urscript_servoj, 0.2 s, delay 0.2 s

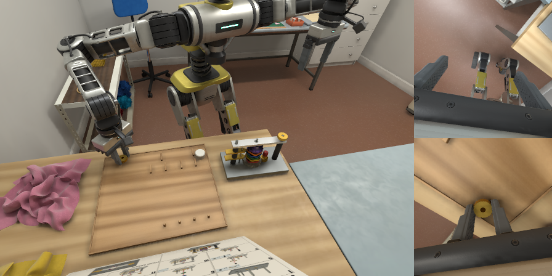R joints 110 120 -122 119 -106 83 -27, 215 -491 23, 0 0 -100, 51 -86 0, 28. L joints 111 49 -87 116 111 -101 69, 362 178 256, 0 0 -100, 0 -100 0, 110. Torso joints 356. Base. Camera 741 -510 571, -59 40 -71, 54 84 2
servoj([1.9243, 2.0902, -2.1297, 2.0812, -1.8422, 1.4413, -0.4737]) # right
rq_move(190) # right
servoj([1.9316, 0.8606, -1.5158, 2.0298, 1.9325, -1.7548, 1.2111]) # left
rq_move(0) # left
set_torso([0.356])
set_base([0.000, 0.000, 0.0000])

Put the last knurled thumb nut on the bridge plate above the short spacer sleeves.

servoj([1.9262, 2.0023, -2.0711, 2.1661, -1.7876, 1.5080, -0.4194]) # right
rq_move(254) # right
servoj([1.9309, 0.8611, -1.5162, 2.0289, 1.9319, -1.7545, 1.2097]) # left
